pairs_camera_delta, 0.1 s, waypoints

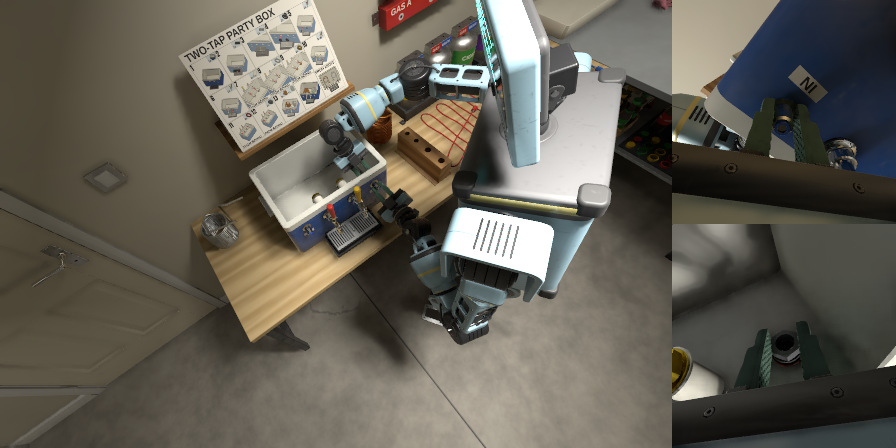R 109 -178 1125, 60 58 56, 75 -65 -13, 26. L 150 -128 1097, -52 -70 49, -64 70 31, 20. Base. Camera 1079, -16 -46 -87

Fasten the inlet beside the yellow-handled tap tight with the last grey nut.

R: position x=-1 y=+0 z=+0 rotation rx=+0.2 ry=-0.2 rz=-0.2 grip=-26 | L: position x=+0 y=-1 z=-1 rotation rx=-13.0 ry=-18.0 rz=+12.4 grip=-20 | base forward=+0 left=+0 turn_left=+0.0
